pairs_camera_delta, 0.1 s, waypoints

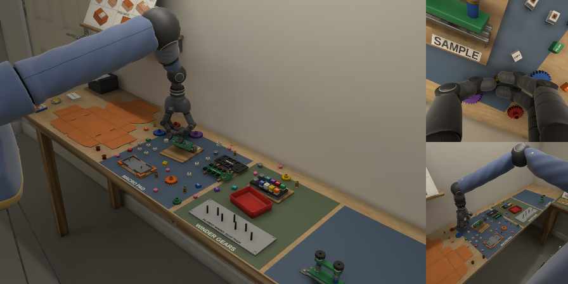R -144 -35 1872, -1 87 49, -94 -17 28, 0, tips 0 -13 159, 15 11 160, -15 9 159. Base. Camera 1699, 1 -87 -49

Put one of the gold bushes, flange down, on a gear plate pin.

position x=+0 y=-26 z=-15 rotation rx=-0.1 ry=+0.2 rz=+0.1 grip=+1 thumb thumb_x=+0 thumb_y=+1 thumb_z=-2 index index_x=+0 index_y=-2 index_z=-1 middle middle_x=+0 middle_y=+0 middle_z=+0 | base forward=+0 left=+0 turn_left=+0.0
